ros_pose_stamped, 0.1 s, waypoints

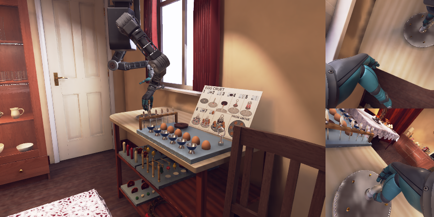R 165 -69 79, -1 1 -100, -61 -79 0, 35, tips 15 22 124, 24 72 125, 7 72 125, -10 41 66. L 143 241 203, -70 11 -71, -71 5 70, 96, tips 15 12 123, 21 -106 124, 4 -106 125, -13 -107 122. Base. Camera 163 -1738 436, 6 98 -21, 100 -7 -1
right_pose: {position: {x: 0.1653, y: -0.0691, z: 0.0791}, orientation: {x: -0.947, y: 0.322, z: 0.005, w: 0.004}}
right_gripper: {position: 0.0347}
right_thumb: {thumb_x: 0.0148, thumb_y: 0.0219, thumb_z: 0.1243}
right_index: {index_x: 0.0237, index_y: 0.0715, index_z: 0.1253}
right_middle: {middle_x: 0.0066, middle_y: 0.0717, middle_z: 0.1252}
right_ring: {ring_x: -0.0098, ring_y: 0.0406, ring_z: 0.0657}
left_pose: {position: {x: 0.1430, y: 0.2413, z: 0.2030}, orientation: {x: 0.622, y: -0.685, z: -0.296, w: 0.239}}
left_gripper: {position: 0.0960}
left_thumb: {thumb_x: 0.0151, thumb_y: 0.0120, thumb_z: 0.1231}
left_index: {index_x: 0.0211, index_y: -0.1057, index_z: 0.1242}
left_middle: {middle_x: 0.0040, middle_y: -0.1062, middle_z: 0.1253}
left_ring: {ring_x: -0.0125, ring_y: -0.1069, ring_z: 0.1216}
base: {forward: 0.0000, left: 0.0000, turn_left: 0.000}

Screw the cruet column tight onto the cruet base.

right_pose: {position: {x: 0.1664, y: -0.0685, z: 0.0803}, orientation: {x: -1.000, y: -0.031, z: 0.003, w: 0.001}}
right_gripper: {position: 0.0241}
right_thumb: {thumb_x: 0.0148, thumb_y: 0.0269, thumb_z: 0.1243}
right_index: {index_x: 0.0237, index_y: 0.0656, index_z: 0.1253}
right_middle: {middle_x: 0.0066, middle_y: 0.0656, middle_z: 0.1253}
right_ring: {ring_x: -0.0099, ring_y: 0.0409, ring_z: 0.0654}
left_pose: {position: {x: 0.1429, y: 0.2412, z: 0.2028}, orientation: {x: 0.623, y: -0.684, z: -0.294, w: 0.240}}
left_thumb: {thumb_x: 0.0150, thumb_y: 0.0119, thumb_z: 0.1231}
left_index: {index_x: 0.0211, index_y: -0.1056, index_z: 0.1242}
left_ring: {ring_x: -0.0126, ring_y: -0.1069, ring_z: 0.1215}
